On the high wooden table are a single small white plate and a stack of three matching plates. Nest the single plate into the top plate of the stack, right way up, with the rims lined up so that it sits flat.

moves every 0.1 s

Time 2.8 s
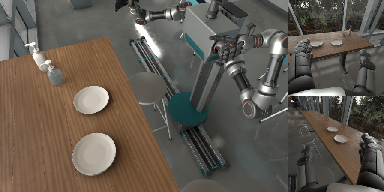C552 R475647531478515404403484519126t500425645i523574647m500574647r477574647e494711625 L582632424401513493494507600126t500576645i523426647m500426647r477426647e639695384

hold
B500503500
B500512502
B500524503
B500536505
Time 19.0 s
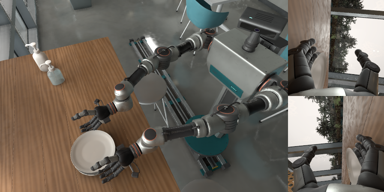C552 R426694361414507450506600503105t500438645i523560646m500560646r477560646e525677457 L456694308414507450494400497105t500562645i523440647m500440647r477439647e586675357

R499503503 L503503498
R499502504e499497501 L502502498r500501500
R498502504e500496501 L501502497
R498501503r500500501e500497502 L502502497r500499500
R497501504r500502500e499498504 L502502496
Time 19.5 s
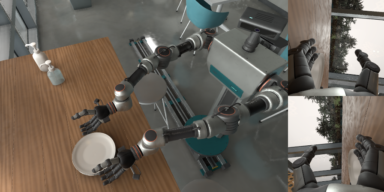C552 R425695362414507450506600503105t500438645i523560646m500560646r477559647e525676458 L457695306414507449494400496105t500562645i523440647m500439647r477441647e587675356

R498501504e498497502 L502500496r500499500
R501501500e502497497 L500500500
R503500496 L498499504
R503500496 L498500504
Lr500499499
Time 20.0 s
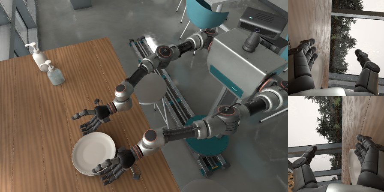C552 R425695362414507450506600503105t500438645i523560646m500560646r477560647e526675457 L457695307414507449494400497105t500562645i523440647m500440647r477440647e587675356

R500500499
Rr500501500
Lr500498500
R500500501t500498500i500503500m500503500r500503499 L501500500t500502500i500497500m500497500r500495500
R498498507500500499500t500492500i500508500m500508500r500509499 L506499496501501500500t500508500i500492500m500492500r500491500
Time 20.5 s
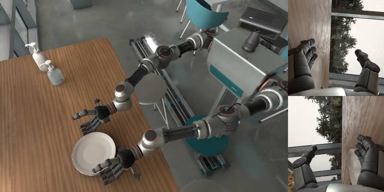C552 R425695362414507450506600504106t500437645i523561646m500561646r477560647e526675457 L457695307414507449494400497106t500563645i523439647m500439647r477439647e587674356

R498495515501500498500t500490501i500509501m500509501r500515499e488485518 L512496491501500499500t500511501i500488500m500488500r500483499
R503490520502500497500r500509500e486475529 L518490493502500497500r500488499
R511485521502500496500t500496501i500507500m500507500r500506500 L523484500502500496500t500504501i500494500m500494500r500495500
R520480522503500495500t500496500r500501501 L529479507503500495500t500504500
R526477522504500494500 L532477513504500494500r500502501
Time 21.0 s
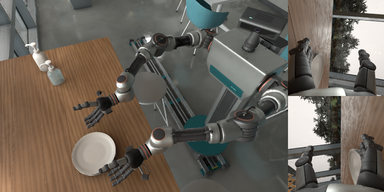C552 R429689372414513450512599507126t500427646i523574647m500573647r477575646e519663473 L468689306414513450488401494126t500574646i523426647m500426647r477425646e599662342

R531475523504500493500 L536475517505500493500t500502499e534460480
R534474523504500492500 L537476518505500492500e534461485
R531477520504499492500 L533478517504501492500e529468489
R525482515504499493500 L526483514504501493500e523477493
R513491508 L514491508
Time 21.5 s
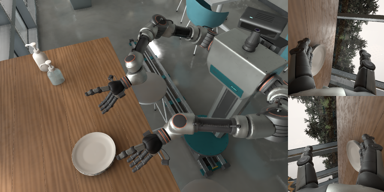C552 R446678383417528451524596514126t500424645i523574647m500574647r477574647e517648490 L486678314417527452476404486126t500575645i523426647m500426647r477426647e615645334

hold
R499501498
hold
hold
hold
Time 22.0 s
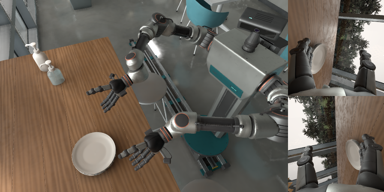C552 R446677384417529452525596515126t500424645i523574647m500574647r477574647e518647491 L487677315417529452475404485126t500576645i523426647m500426647r477426647e616644333

R501499501 L501499500
R500499500 L501499500
hold
hold
hold
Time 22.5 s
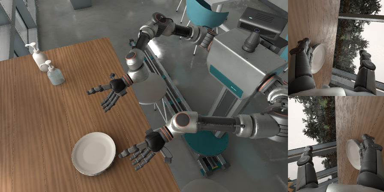C552 R447677384417529452525596515126t500424645i523574647m500574647r477574647e518647491 L487677315417529452475404485126t500576645i523426647m500426647r477426647e617643333

hold
hold
hold
hold
hold
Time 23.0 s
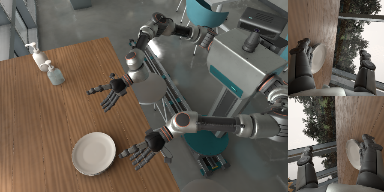C552 R447677384417529452525596515126t500424645i523574647m500574647r477574647e518647491 L487677315417529452475404485126t500576645i523426647m500426647r477426647e617643333

done
